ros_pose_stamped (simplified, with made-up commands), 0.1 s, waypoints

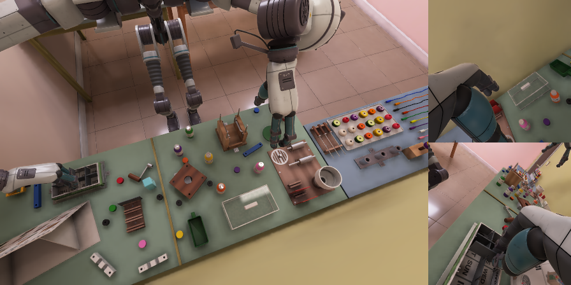R 651 -454 66, 7 9 -99, -2 100 9, 0, tips 22 49 153, 30 66 155, 6 68 154. L 724 238 300, 0 0 -100, -100 0 0, 119, tips 22 14 152, 30 -130 154, 6 -130 154. Base. Camera 957 14 767, -41 12 -91, 27 96 0
right_pose: {position: {x: 0.6511, y: -0.4539, z: 0.0658}, orientation: {x: -0.007, y: 0.998, z: 0.047, w: 0.035}}
right_gripper: {position: 0.0000}
right_thumb: {thumb_x: 0.0221, thumb_y: 0.0492, thumb_z: 0.1532}
right_index: {index_x: 0.0301, index_y: 0.0659, index_z: 0.1553}
right_middle: {middle_x: 0.0055, middle_y: 0.0676, middle_z: 0.1542}
left_pose: {position: {x: 0.7236, y: 0.2379, z: 0.3004}, orientation: {x: -0.707, y: 0.707, z: 0.000, w: 0.000}}
left_gripper: {position: 0.1190}
left_thumb: {thumb_x: 0.0216, thumb_y: 0.0136, thumb_z: 0.1519}
left_index: {index_x: 0.0299, index_y: -0.1296, index_z: 0.1536}
left_middle: {middle_x: 0.0058, middle_y: -0.1301, middle_z: 0.1545}
base: {forward: 0.0000, left: 0.0000, turn_left: 0.000}

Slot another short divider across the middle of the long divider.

right_pose: {position: {x: 0.6510, y: -0.4537, z: 0.0636}, orientation: {x: -0.006, y: 0.998, z: 0.051, w: 0.034}}
right_gripper: {position: 0.0004}
right_thumb: {thumb_x: 0.0258, thumb_y: 0.0646, thumb_z: 0.1480}
right_index: {index_x: 0.0294, index_y: 0.0533, index_z: 0.1501}
right_middle: {middle_x: 0.0060, middle_y: 0.0616, middle_z: 0.1514}
left_pose: {position: {x: 0.7237, y: 0.2380, z: 0.3003}, orientation: {x: -0.707, y: 0.707, z: 0.000, w: 0.000}}
base: {forward: -0.0002, left: 0.0000, turn_left: 0.000}
